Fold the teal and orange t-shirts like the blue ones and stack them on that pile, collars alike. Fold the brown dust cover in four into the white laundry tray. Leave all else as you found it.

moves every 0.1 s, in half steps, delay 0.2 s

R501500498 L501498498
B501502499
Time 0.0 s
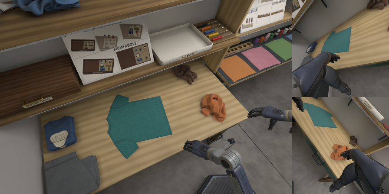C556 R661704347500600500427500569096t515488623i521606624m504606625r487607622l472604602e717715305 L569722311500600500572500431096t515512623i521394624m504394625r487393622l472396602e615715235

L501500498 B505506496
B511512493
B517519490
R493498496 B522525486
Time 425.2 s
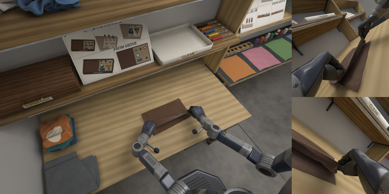C556 R577748387479582553469443576000t514547624i523555627m504550625r488547622l472549609e658718291 L512748359524582552465557426000t511454623i521453625m502448628r487453621l472451609e537711258

R502516490 L507516479
R504516491 L506516481
R503514493 L507514485
R502510495 L505510489
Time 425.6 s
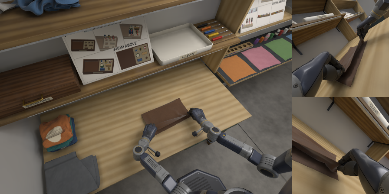C556 R577751385479582553469443576000t514547624i523555627m504550625r488547622l472549609e659718290 L513751355524582552465557426000t511454623i521453625m502448628r487453621l472451609e540712256

R502508496 L503506493
L502504495
hold
L503498499
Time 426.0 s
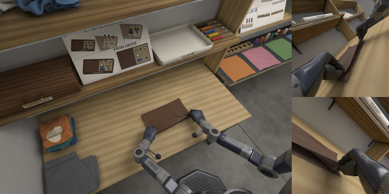C556 R577755384479582553469443576000t514547624i523555627m504550625r488547622l472549609e660718290 L514754352524582552465557426000t511454623i521453625m502448628r487453621l472451609e542713255

hold
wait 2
R504500495
R505500494
R504500491 L502500496
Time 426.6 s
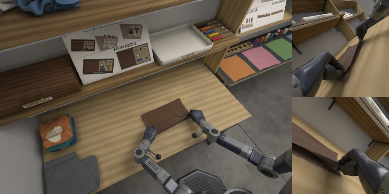C556 R577755384479582553469443576000t514547624i523555627m504550625r488547622l472549609e660718290 L514754352524582552465557426000t511454623i521453625m502448628r487453621l472451609e542713254

R506500487
R508500488 L502500496
R508500488 L502500496
R504500491
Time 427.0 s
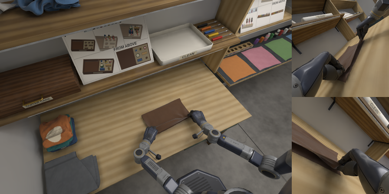C556 R578755382479582553469443576000t514547624i523555627m504550625r488547622l472549609e661718289 L514755352524582552465557426000t511454623i521453625m502448628r487453621l472451609e542713254

R503500493 L502498496
hold
R503498497
R503498499
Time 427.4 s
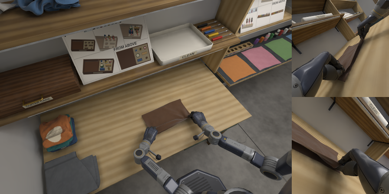C556 R579755380479582553469443576000t514547624i523555627m504550625r488547622l472549609e662718288 L514755351524582552465557426000t511454623i521453625m502448628r487453621l472451609e542713254

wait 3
Rt506532482i496475489m501491495r500501500l500501500 Lt508470482i497518490m503515491r500499501l500499501
Rt504517491i497487495m500499498r499506500l499506501 Lt506484492i499507496m502505495r500493501l499494501
Rt502494499i498501498m499507499r499512500l499513501 Lt504506500i500491501m502493498r500490500l499486501
Rt501484501i498506498m499513500r500515500l500514500 Lt504516502i500484502m502489499r500487500l500485500
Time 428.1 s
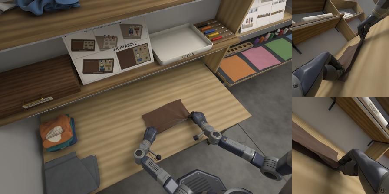C556 R579755380479582553469443576000t514547624i523555627m505550625r488548622l472550609e662718288 L514755351524582552465557426000t511454623i522453625m501448628r487452622l472450609e542713254

Rt501482501i499510498m500513501 Lt504519502i499483501m501489498r501492499
Rt500485501r501507500l501506499 Lt503515502i499488500m501493499r500492500l501495499
Rt500495500i500504500m500503500r500503500 Lt500505500i499496499m500498499
Rr500501500 Lt500499500i500501500
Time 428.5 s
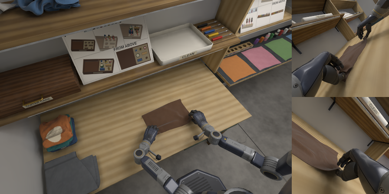C556 R579755380479582553469443576018t515531625i521563625m504564625r487563622l472564609e662718288 L514755351524582552465557426018t515470624i521437626m504436626r488439621l472435610e542713254

Rm500499500 Li500502500m500501500
Rt500501500 Lt500499500
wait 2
R505498494t500493500i500507500m500507500r500507500l500507500 L501498494t500507500i500493500m500493500r500493500l500492500
R510498487t500490500i500509500m500510500r500510500l500510500 L501498487t500510500i500490500m500490500r500490500l500490500
R516498479 L499498482
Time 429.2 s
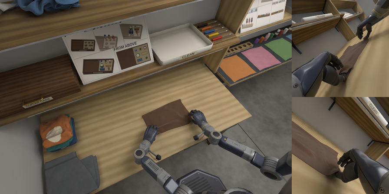C556 R579755380479582553469443576021t515529624i521565625m504564625r488565622l472567609e662718288 L514755351524582552465557426020t515471624i521436625m504435625r487435622l472434609e542713254

R520500474t500493500 L499500478
R522502475t500494500 L497500472t500504500
R522500475500498500500t500494500 L495500472t500505501l500499500
R522494475498492499500t499494501 L495498472e503502484
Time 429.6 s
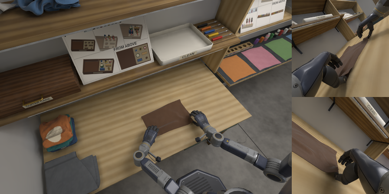C556 R582754376479582553469443576037t515523624i521574625m504574625r488575622l472576609e666717285 L514755348524582552465557426036t515478624i521426625m504426625r487425622l472424609e544714252

R521488477495490498500t499494501 L496496470t500506501
R519480482495490498500 L496490470
R515474487495488498500t500501500 L495484472
R511476494495490498500t500503500 L494480475t500501500
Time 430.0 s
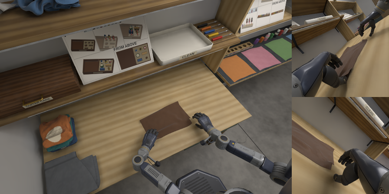C556 R586754372477583551466444576041t515518624i521574625m504574625r488575622l472576609e671716280 L512754343524582552465557426038t515479624i521426625m504426625r487425622l472423609e545715249

R509478500493490497500 L494480480t500498500
R507478503493490497500 L492480488497502501500
R507476503494492495500 L492478494495504502500
R507476503494492495500 L493474497492504503500
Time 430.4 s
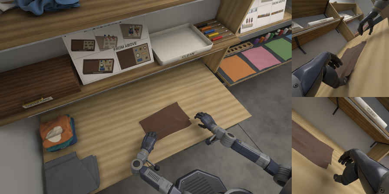C556 R589749369475586545458449575041t515518625i521574625m504574625r488575622l472576609e674716277 L511751336524582552465557426042t515483625i521426625m504426625r487425622l472423609e547715248

R505476502492490494500 L494474495491504505500
R505476502492490494500 L495472496491504505500
R506476501493490497500 L495472498492504503500
R506476501493490497500 L495470498494506504500
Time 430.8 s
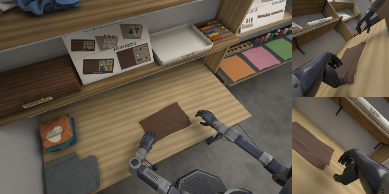C556 R590744370476589539452454575041t515519625i521574625m504574625r488575622l472576609e673716278 L509747335524585548462553424041t515482625i521426625m504426625r487425622l472423609e545715248

R505476502494492495500 L496470498493506506500
R505476502494492495500 L498470499492504503500
R505478502493492497500 L501472498492504503500
R504484500495494498500 L501478498
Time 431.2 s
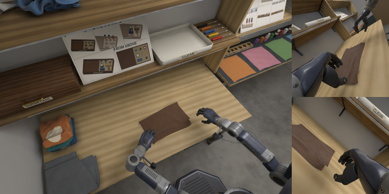C556 R591739371477592531445461573041t515519625i521574625m504574625r488575622l472576609e671716280 L507740335522589541457546423041t515482625i521426625m504426625r487425622l472423609e541714249

R504488500497496497500 L503484499497502501500
R503492499
hold
L501498498
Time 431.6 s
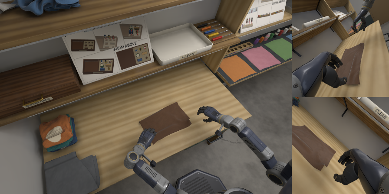C556 R591735371478594527440465572041t515519625i521574625m504574625r488575622l472576609e668717282 L507735334522590537455543422041t515482625i521426625m504426625r487425622l472423609e539713249

hold
R503500499
R504500502 L502498501
R505500504 L503498503 B498501500
R504500506 L506498507 B497503500
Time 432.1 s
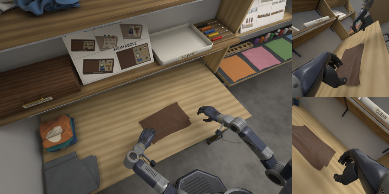C556 R591735371478594526440466572041t515519625i521574625m504574625r488575622l472576609e668717282 L507735334522591537455542422041t515482625i521426625m504426625r487425622l472423609e539713249

R506498507 L505498509 B496504500
R504498511 L504500511 B495505500
R507498514 L507500514 B494505500
R508498517 L509498515 B493506500
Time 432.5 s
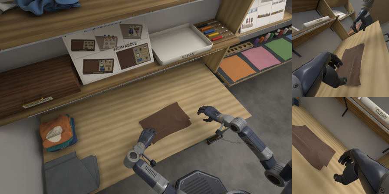C556 R592735371478594526440466572041t515519625i521574625m504574625r488575622l472577609e666717281 L507735335522591536455542422041t515482625i521426625m504426625r487425622l472423609e538712249

R509500519 L509498519 B492507500
R509500519 L510498522 B492508500
R510498522 L510498522 B491509501
R511498525 L509498524 B490509501
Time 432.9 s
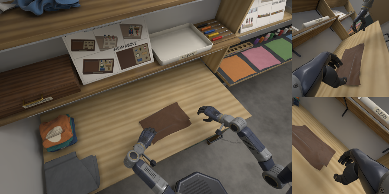C556 R592735371478594526440466572041t515519625i521574625m504574625r488575622l472577609e663717278 L507735335522591536455542422041t515482625i521426625m504426625r487425622l472423609e536712246

R511498525 L509498524 B489510500
R512498527 L512498527 B489510500
R514498528 L514498528 B489510500
R511500529 L513498530 B488511500
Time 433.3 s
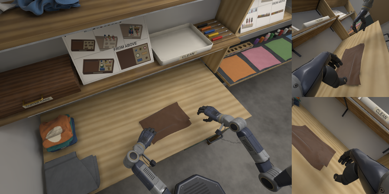C556 R591735371478594526440466572041t515519625i521574625m504574625r488575622l472577609e657718275 L507735335522591536455542421041t515482625i521426625m504426625r487425622l472423609e533711243

R513500530 L511498529 B488511500
R512498527 L512500527 B488511500
R511498529 L514500528 B488511500
R513500530 L513498530 B488511500
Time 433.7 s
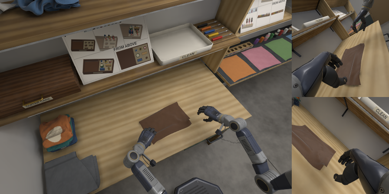C556 R592735371478594526440466572041t515519625i521574625m504574625r488575622l472577609e651717272 L507735335522591536455542421041t515482625i521426625m504426625r487425622l472423609e529710239

R514498528 L511498529 B488511501
R512498527 L511498529 B489511501
R510498526 L512498527 B489510500
R510498527 L511498525 B489509500
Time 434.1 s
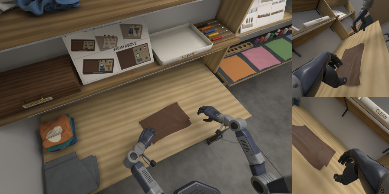C556 R591735371478594526439466572041t515519625i521574625m504574625r488575622l472576609e645717270 L507735334522591536455542421041t515482625i521426625m504426625r487425622l472423609e526709235

R512500523 L512498523 B490509500
R512498521 L510496522 B491509500
R509500519 L509498519 B492508500
R507498519 L508500517 B492507500
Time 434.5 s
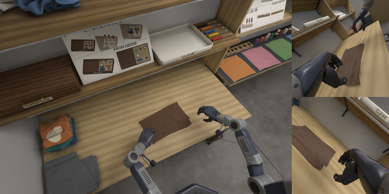C556 R592735371478594526440466572041t515519625i521574625m504574625r488575622l472577609e640716268 L507735334522591537455542421041t515482625i521426625m504426625r487425622l472423609e522707233

R508498517 L508498517 B493506500
R508498512 L507498514 B494505500
R507500510 L507498510 B496504500
R505500509 L506498507 B497503500
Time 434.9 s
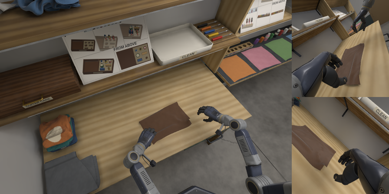C556 R591735371478594526439466572041t515519625i521574625m504574625r488575622l472577609e637715267 L507735334522591536455542421041t515482625i521426625m504426625r487425622l472423609e520706231

R504498506 L502498505 B498503500
B498502500
L503498499
R501498498
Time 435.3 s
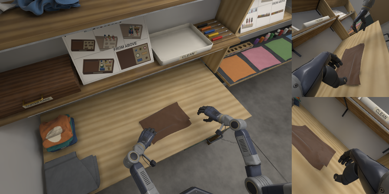C556 R592735371478594526440466572041t515519625i521574625m504574625r488575622l472576609e635715267 L507735334522591536455542421041t515482625i521426625m504426625r487425622l472423609e519705231

hold
hold
hold
hold
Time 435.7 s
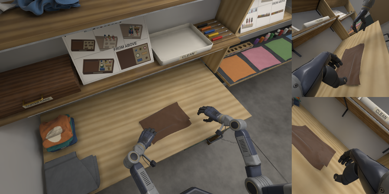C556 R592735371478594526440466572041t515519625i521574625m504574625r488575622l472577609e635715267 L507735334521591537455542421041t515482625i521426625m504426625r487425622l472423609e519705230

R497498497498498499500 L503498499497498501500
R493500497497498497500 L504498500495496502500
R487502499496496494500 L506500501492494503500
R484506497494494493500 L508502502489492504500
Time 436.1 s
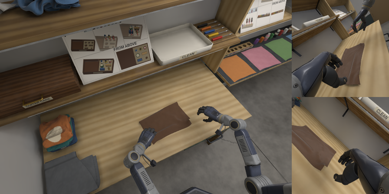C556 R591735371478594525439467572041t515519625i521574625m504574625r488575622l472577609e635715267 L507735334521591536456541420041t515482625i521426625m504426625r487425622l472423609e519705230

R482508496493494492500 L510504502489488506500
R480508495491492491500 L511506501487488505500
R481510498491492491500 L511508501487488505500
R483514499491494491500 L507510503486488507500
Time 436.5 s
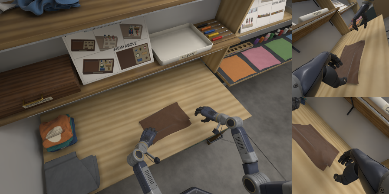C556 R588736370482596521435473571041t515519625i521574625m504574625r488575622l472577609e633714270 L508736335516594530460534415041t515482625i521426625m504426625r487425622l472423609e520706230

R484514497493494492500 L508514502486488507500
R485516495493492492500 L505514502487488505500
R486516498491492491500 L506516501487488505500
R488518497491492491500 L506518501486490507500
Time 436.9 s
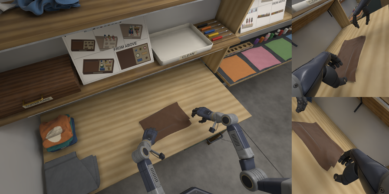C556 R584740370488598513429482569041t515519625i521574625m504574625r488575622l472576609e630712274 L510739335510597521467523409041t515482625i521426625m504426625r487425622l472423609e521706231

R488520497493492492500 L506520501486490507500
R488522497493492490500 L505520502487488505500
R488520497492494490500 L506522501487488505500
R490520498491494491500 L504522500487488505500
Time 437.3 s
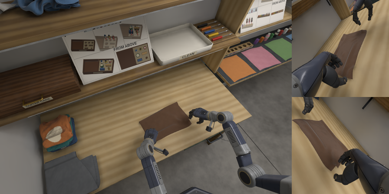C556 R580745369495600505424492564041t515519625i521574625m504574625r488575622l472576609e628709278 L511744335504599510475510404041t515482625i521426625m504426625r487425622l472423609e521705232

R493522497491494491500 L504522502487488505500
R495524498493494490500 L502524501487488505500
R495526496493494490500 L502528501485490504500
R497524497494494493500 L502528501488490503500
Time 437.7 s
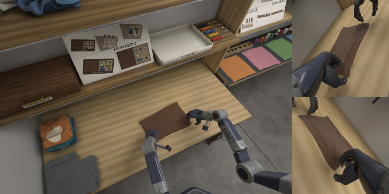C556 R578750368502600498421503561041t515519625i521574625m504574625r488575622l472577609e625707283 L511749336500600499484499401041t515482625i521426625m504426625r487425622l472423609e521705235

R497520497496496494500 L502522501492492503500
R498514499497498497500 L501514498495496502500
R499506497 L502506496496498500500
R501500498498500499500 L502502496
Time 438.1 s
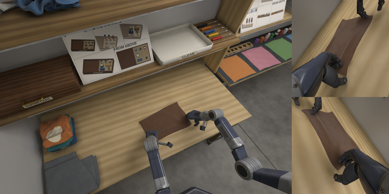C556 R578755368508600495419509558041t515519625i521574625m504574625r488575622l472576609e624705286 L511754336499600491490491401041t515482625i521426625m504426625r487425622l472423609e522703239

hold
hold
hold
R501500498
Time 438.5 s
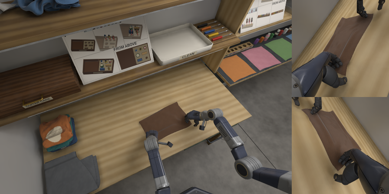C556 R577756368508599493419511557041t515519625i521574625m504574625r488575622l472576609e624704287 L511756336499599489491489401041t515482625i521426625m504426625r487425622l472423609e522703239

hold
R502500496 L501500498
R502500496
R501502498
hold
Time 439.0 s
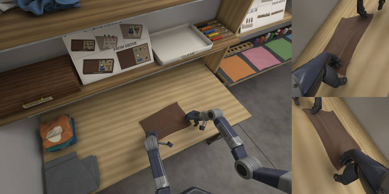C556 R578756368508599493419511557041t515519625i521574625m504574625r488575622l472577609e624704286 L511756336499599489491489401041t515482625i521426625m504426625r487425622l472423609e522703239

hold
hold
R502500495 L502500495
R505502489 L505500489
R508504482 L507500484
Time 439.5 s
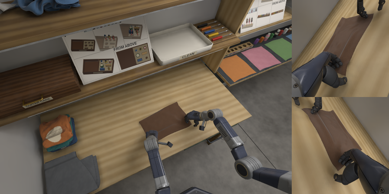C556 R577757368508599493419511557041t515519625i521574625m504574625r488575622l472577609e624704286 L511756336499599489491489401041t515482625i521426625m504426625r487425622l472423609e522703239

R512504475 L510498478
R514504469 L512498473
R516504465 L514500469
R518502466 L517500468
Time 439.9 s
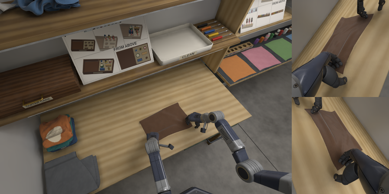C556 R579757364508599494419510557040t515519625i521574625m504574625r488575622l472576609e625706283 L513756332499599489491489401041t515482625i521426625m504426625r487425622l472423609e523705236

R518502464i500501500 L516500470
R517504464 L514500469
R517504464m500501500 L515500467
R517502464 L515500467
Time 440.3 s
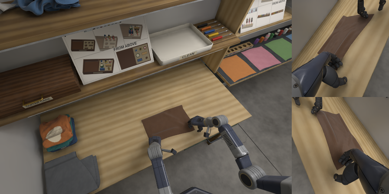C556 R583757357508600494419510557041t515519625i521574625m504574625r488575622l472577609e629710277 L516756325499599490491489401041t515482625i521426625m504426625r487425622l472423609e526709230

R517502464i501499501 L517500468
R517504464 L514500469500500500500
R517504464 L514500469
R517504464 L515500467
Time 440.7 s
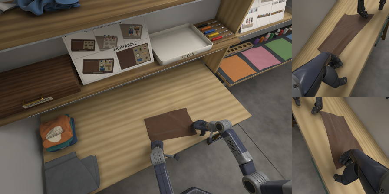C556 R586757350508600494419510558042t515519625i521575626m504575625r488575622l472577609e632713270 L519756318499599490491490401041t515482625i521426625m504426625r487425622l472423609e530712224

R517504464 L515500467
R518504464m500499500 L516500470
R518504464i500498499 L514500469
R516504465 L514500469
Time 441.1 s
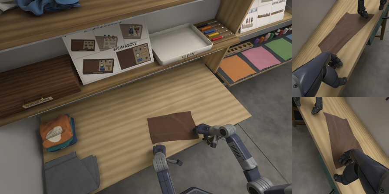C556 R589757343508600494419510558041t515519625i521575626m504575625r488575622l472577609e637716264 L522757312499599490491490401041t515482625i521426625m504426625r487425622l472423609e535715218

R515502467 L513500471
R512502473 L511500476
R509502480 L507500484
R506502487i499500500m500501500 L505500489
